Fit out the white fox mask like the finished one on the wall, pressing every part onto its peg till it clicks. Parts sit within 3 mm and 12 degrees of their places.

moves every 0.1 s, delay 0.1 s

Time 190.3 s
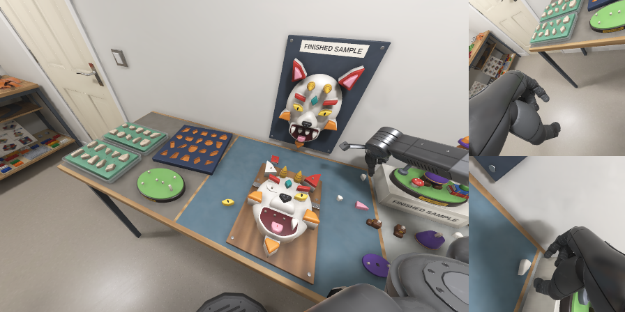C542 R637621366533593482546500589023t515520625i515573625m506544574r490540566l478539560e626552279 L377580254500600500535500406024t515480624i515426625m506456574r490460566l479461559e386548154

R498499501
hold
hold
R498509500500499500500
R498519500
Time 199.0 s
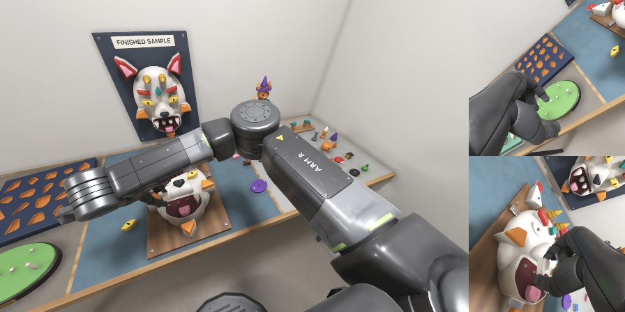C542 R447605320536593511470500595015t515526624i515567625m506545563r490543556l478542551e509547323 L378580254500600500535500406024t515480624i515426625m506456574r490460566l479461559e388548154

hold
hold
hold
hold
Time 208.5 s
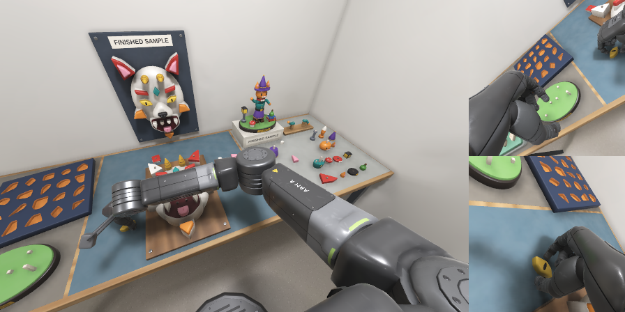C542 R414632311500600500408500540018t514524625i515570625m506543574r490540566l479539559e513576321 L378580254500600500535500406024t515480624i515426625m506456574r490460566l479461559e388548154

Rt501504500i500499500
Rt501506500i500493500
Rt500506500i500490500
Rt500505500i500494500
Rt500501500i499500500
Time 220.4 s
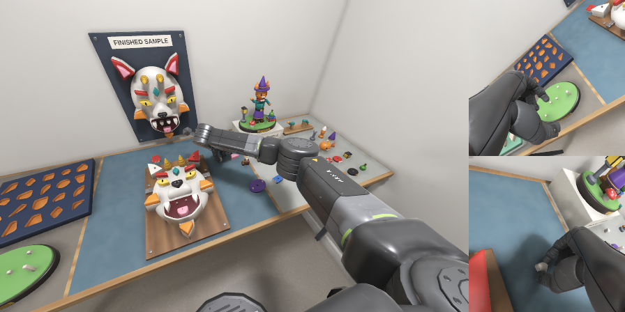C542 R483632391500600500549500587005t515533625i516561626m506544574r490540566l478539559e540574330 L377580254500600500535500406024t515480624i515426625m506456574r490460566l479461559e387548154

Rt501507497i501493497m500500498r500500498l501500498
Rt501508497i501492497m500500497r500500497
Rt501509497i501491497l501501497
Rm500500497r500500497
Rm500500497r500500497l501500498
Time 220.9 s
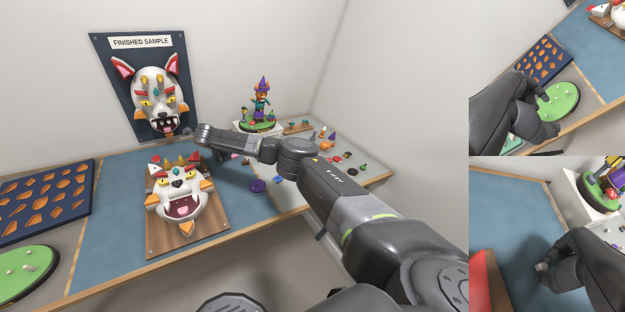C542 R483632390500600500549500587004t515533624i516559625m506544572r490540564l479539557e540574330 L377580254500600500535500406024t515480624i515426625m506456574r490460566l479461559e387548154

Rm500500497r500500497l500500498
hold
R501497500m500500497r500500497l500500498
R501486500e502490503
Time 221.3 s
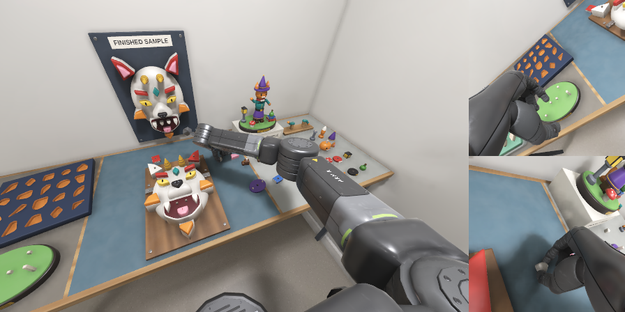C542 R483632390500600500549500587003t515533624i516559625m506544569r490540560l479540554e540574330 L377580254500600500535500406024t515480624i515426625m506456574r490460566l479461559e387548154

R501473500500498500500m500500497r500501497l500501498
R501463500500489500500
R500461498500478500500m500500497l500501498
R498465492500471500500r499501499l500501499
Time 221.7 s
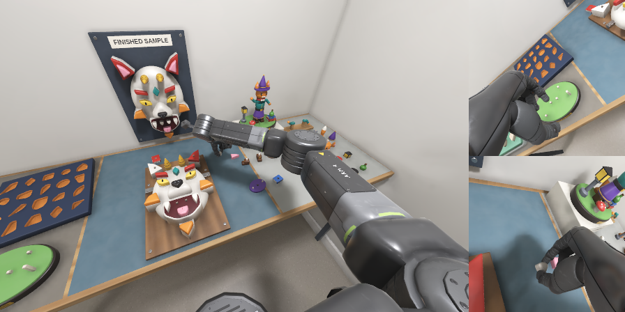C543 R483621390500600500540500592004t515533624i516559625m506544566r490541557l479541552e543569331 L377580253500600500535500406024t515480624i515426625m506456574r490460566l479461559e388548154

R496473485500469500500
R493481478500469500500m500501499r499501499e530490500
R491486475500469501500e527492499
R490491472499469501500e524495498
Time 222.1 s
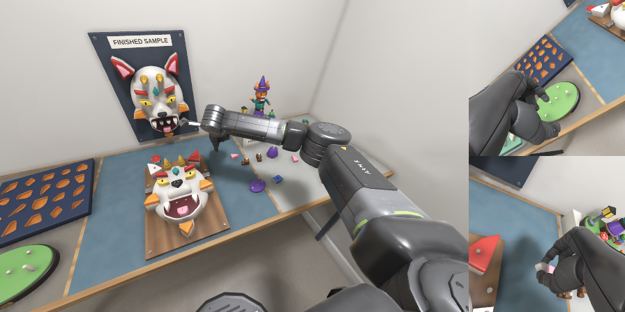C543 R481611384500600501499499600004t515533624i516559625m506545563r490542556l478541551e555564332 L377580254500600500535500406024t515480624i515426625m506456574r490460566l479461559e387548154

R490493471499468500500
R491496471499468500500
R491497472500469500500
R491497472500469501500
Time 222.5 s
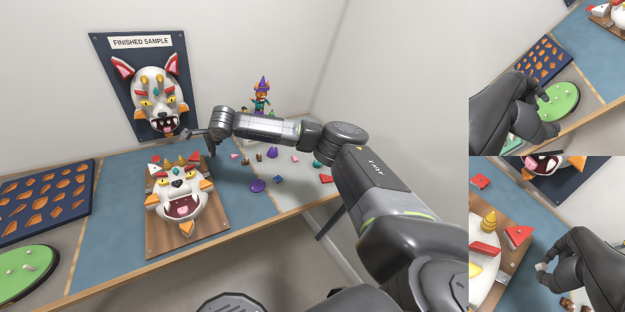C542 R477609372500600500456500590004t515534624i516559625m506545563r490542556l478541551e564563331 L377580254500600500535500406024t515480624i515426625m506456574r490460566l479461559e387548154

R490497471499469501500
R490497471499469500500e510498498
R490497471499469500500e505497499
R490497472500468500500e502497500
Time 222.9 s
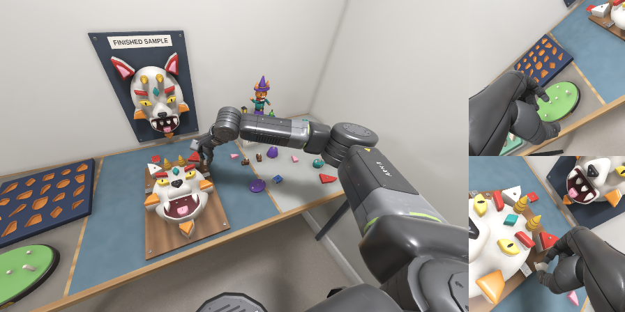C542 R472608360500600500423500564004t515534624i516559625m506545563r490542556l478541551e568563330 L377580254500600500535500406024t515480624i515426625m506456574r490460566l479461559e387548154

R490497472500468500500
R490497471500468500500
R490496471499469501500
R490497471499469501500
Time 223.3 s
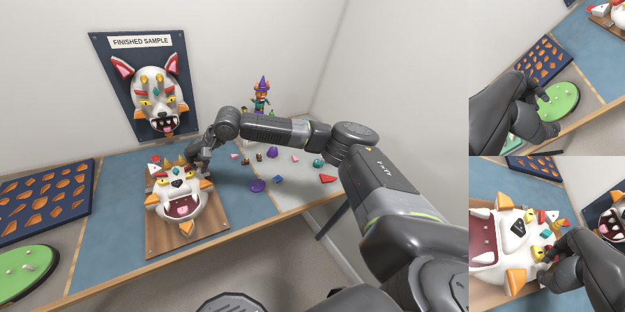C543 R468606349500600500403500525004t515534624i516559625m506545563r490542556l478541551e569563330 L377580253500600500535500406024t515480624i515426625m506456574r490460566l479461559e387548154

R490497471500468500500
R490497470500469500500
R489497469500471500500
R489497468500477500500
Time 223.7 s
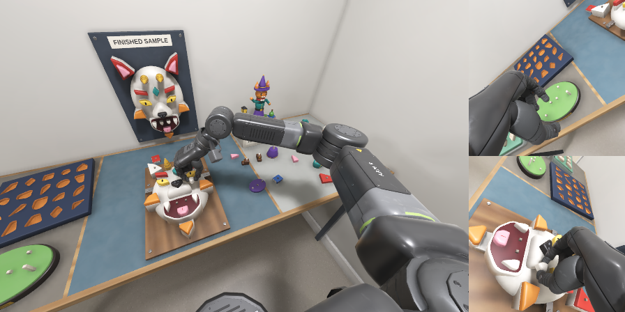C542 R464605336500600500402500482004t515534624i516559625m506545563r490542556l478541551e564565331 L377580253500600500535500406024t515480624i515426625m506456574r490460566l479461559e387548154

R490496470500485500500
R494498480
R498499492499498500500
Re501497500
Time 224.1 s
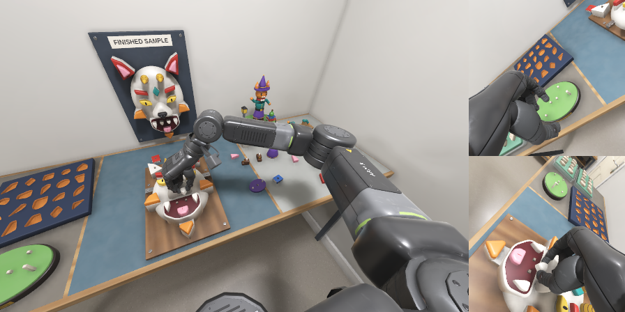C542 R460604326500600500406500465004t515534624i516559625m506545563r490542556l478541551e558566332 L377580254500600500535500406024t515480624i515426625m506456574r490460566l479461559e388548154

hold
R501499501
hold
hold
hold
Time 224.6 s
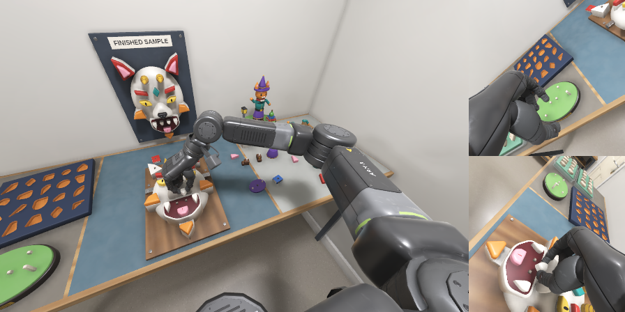C542 R460605326500600500407500464004t515534624i516559625m506545563r490542556l478541551e558565332 L377580254500600500535500406024t515480624i515426625m506456574r490460566l479461559e387548154

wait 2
R501509501
R501519501500501501500
R502522500
R502517500
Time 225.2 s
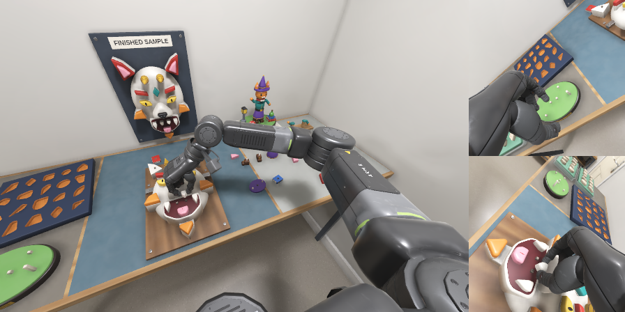C542 R460609327499600500406499465004t515534624i516559625m506545563r490542556l478541551e558567332 L377580254500600500535500406024t515480624i515426625m506456574r490460566l479461559e387548154

R501511500
R500508501
R500505501
R501504501
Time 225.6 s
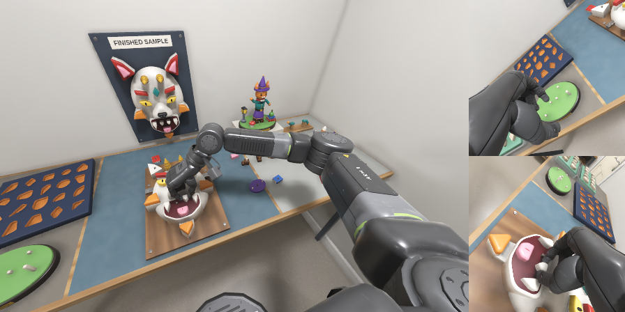C542 R460614327499600500406499465004t515534624i516559625m506545563r490542556l478541551e559570331 L377580254500600500535500406024t515480624i515426625m506456574r490460566l479461559e387548154

R501505500
R501505500
hold
hold
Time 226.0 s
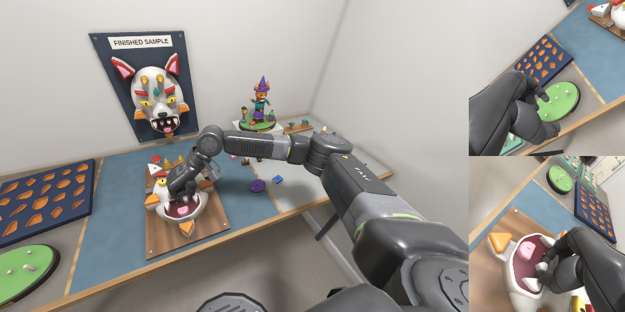C542 R460616327499600500406499465004t515534624i516560625m506545563r490542556l478541551e559571331 L377580254500600500535500406024t515480624i515426625m506456574r490460566l479461559e387548154

hold
R502500501t501504499i501495499
Rt500499500i500499500
R501499501i500501500
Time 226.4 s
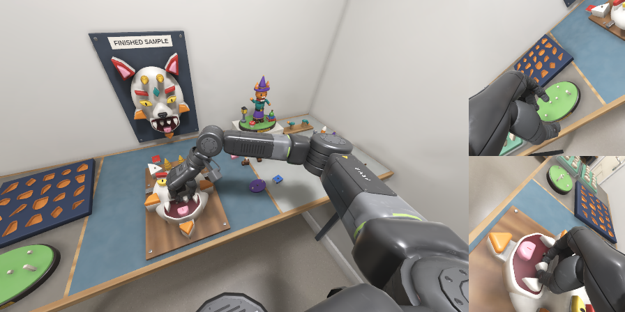C542 R460616327499600500406499465004t515534624i516561626m506545563r490542556l478541551e559571331 L377580254500600500535500406024t515480624i515426625m506456574r490460566l479461559e387548154

Rt500497500i500501499
Rt500496500i500501499
Rt500495500i500502499
Rt500494501i500503500
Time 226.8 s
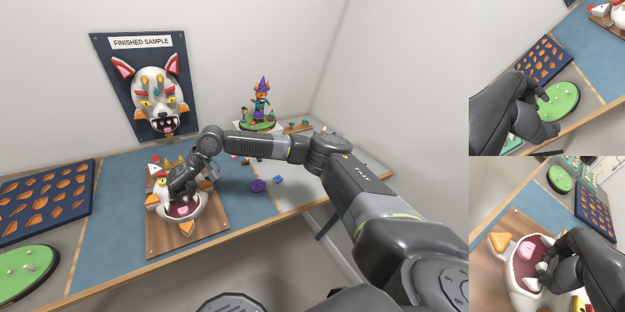C542 R460616327499600500406499465005t515534623i516563625m506545563r490542556l478541551e559571331 L377580254500600500535500406024t515480624i515426625m506456574r490460566l479461559e387548154

Rt500493501i500502500
R502495500t500493501
R502491500t500494502i500499501m500498511r500498510l501498508
R501488500t500496501i500497500
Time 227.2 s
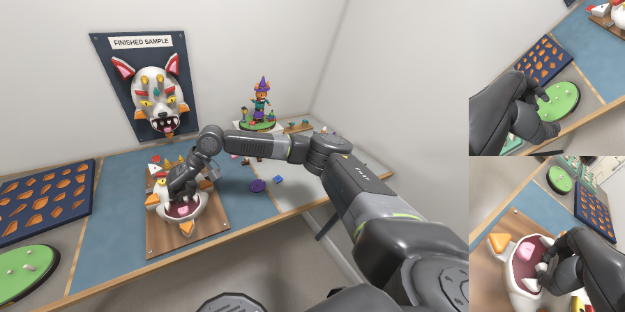C542 R460615326499600500406499465008t516532623i516565625m506545563r490542557l478541551e559571331 L377580254500600500535500406024t515480624i515426625m506456574r490460566l479461559e388548154

R499489500i500496500
R498492499i500494500
R498495499500500499500
R499499499i501495500
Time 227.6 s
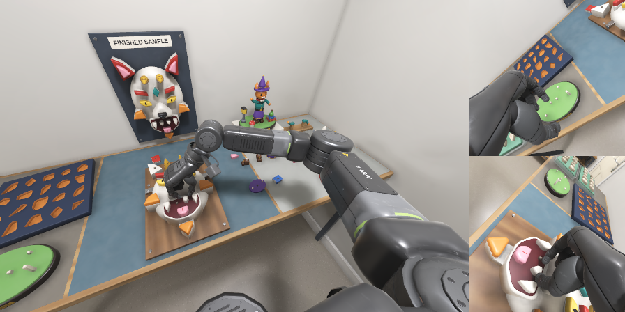C542 R459611326499600500406499465008t515529624i516560626m506543574r490540566l479539559e558569331 L377580254500600500535500406024t515480624i515426625m506456574r490460566l479461559e387548154

Ri501494500
R500501501i501494500
R501502501i500494500
R501503500t500505499i501495498
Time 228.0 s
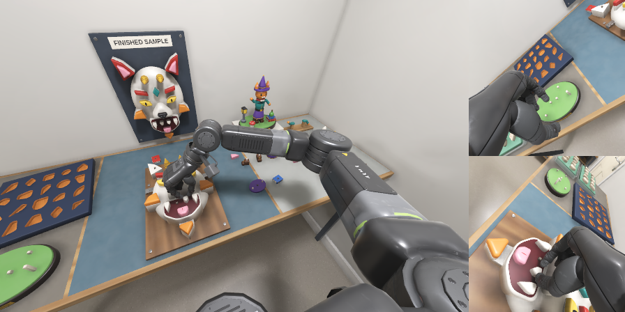C542 R459611326500600500406500465005t515529624i517554626m506543574r490540566l479539559e557569331 L377580254500600500535500406024t515480624i515426625m506456574r490460566l479461559e387548154

R501504500t501517496i503485493m500500498r500501498l500500498
R500505500t500504501i500499500m500501500r501500500l500499500
R501507501t500501501i499504501m500500501
R501508501t500501501i498505502r500500501l500500501
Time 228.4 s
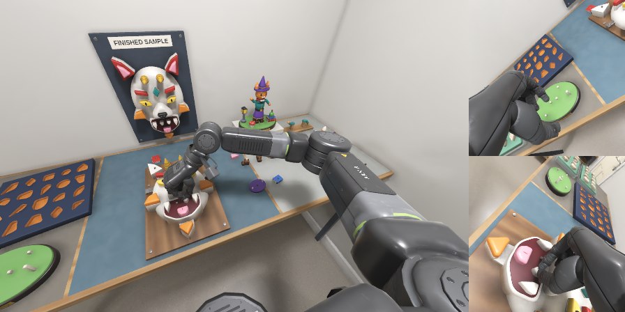C542 R459613326500600500406500465000t515535624i518548624m506544573r490540565l479539559e557570331 L377580254500600500535500406024t515480624i515426625m506456574r490460566l479461559e387548154

R501510501t500503500
R501513501t500503501e500502500
R501515501t500504501
R502515501
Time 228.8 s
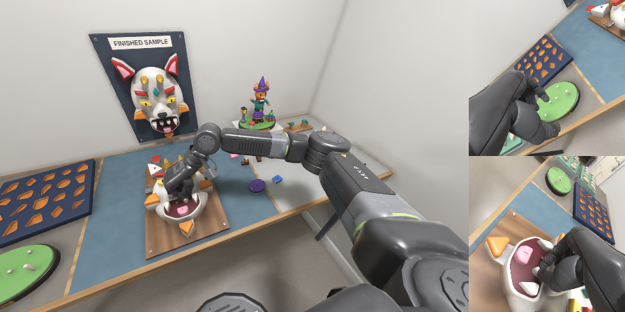C542 R458613326499600500406499465000t515536624i517549625m506543575r490540566l478539559e557570332 L377580254500600500535500406024t515480624i515426625m506456574r490460566l479461559e387548155

R501515501t501506500
Rt501507498i501495499
Rt502520492i503482492m500500497r500500498l501500498
Rt504532485i506471484r500500497
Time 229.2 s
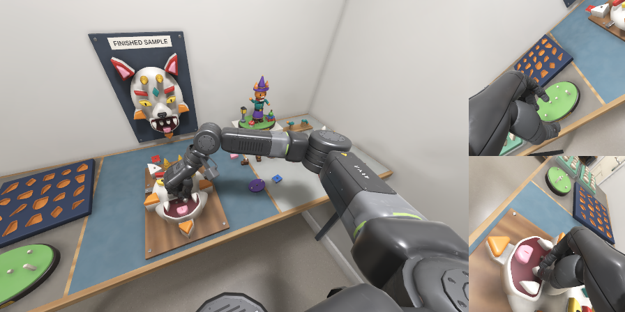C542 R458613327499600500406500465000t515538625i517549625m506543574r490540566l478539559e557569332 L377580254500600500535500406024t515480624i515426625m506456574r490460566l479461559e386548155

R504509501t503528487i504476487r500500498
R511496501500501499500t501508496i500497497m500500501
R523490503500504500500t501485500i498523502m500500502r500500502l500500502
R538491505500509500500t501475501i498527500
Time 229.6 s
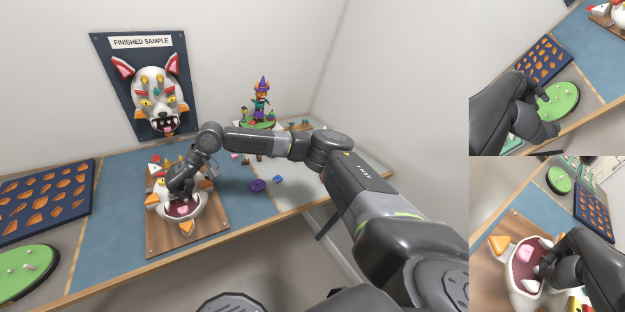C542 R461612326500600501406501466000t514541623i517551625m506543572r490540564l479539557e559569331 L377580254500600500535500406024t515480624i515426625m506456574r490460566l479461559e387547155

R552495505499515501500m500500501
R560498505499521500500
R564499506500526500500
R566499507500529500500e568487466
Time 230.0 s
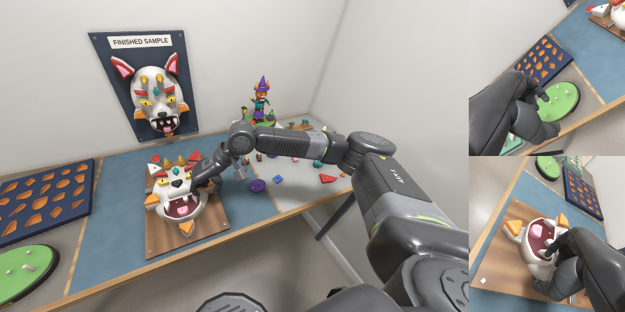C542 R481610328500600500401500489028t515517624i515577625m506543574r490540566l479539559e578567327 L377580254500600500535500406024t515480624i515426625m506456574r490460566l479461559e387548154

R566500507500529500500
R567500507499529500500
R567500507499529499500
R568500508499529499500
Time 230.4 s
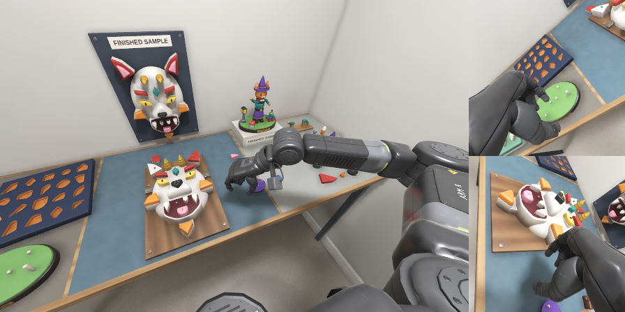C542 R507610331499600500404499529029t515516624i515577625m506543574r490540566l479539559e605563311 L377580254500600500535500406024t515480624i515426625m506456574r490460566l479461559e387548154

R567500509500529499500
R568500511500529500500
R566500513500529500500
R565500516500529499500
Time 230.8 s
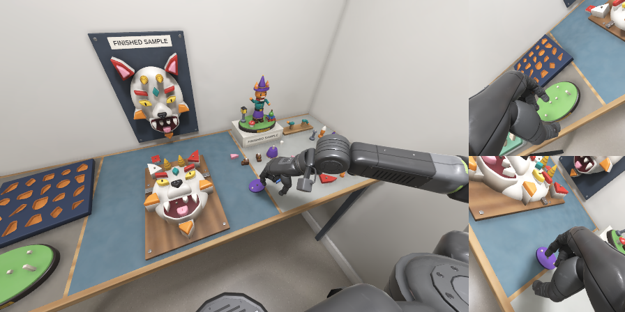C542 R534610334499600500423499564029t515516624i515577625m506543574r490540566l479539559e622556289 L377580254500600500535500406024t515480624i515426625m506456574r490460566l479461559e387548154

R564501519499529499500e515486457
R564500522499530499500
R563500527500530500500
R561500530500529500500
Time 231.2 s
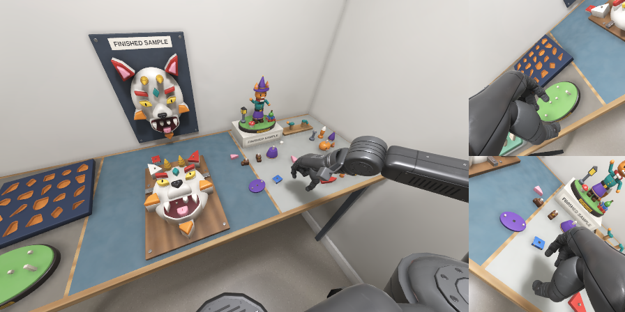C542 R560611342500600500455500589029t515516624i515577625m506543574r490540566l479539559e629550271 L377580254500600500535500406024t515480624i515426625m506456574r490460566l479461559e387548155

R559500534500529499500
R555501536500528499500
R550505535500525499500
R543511532500520499500
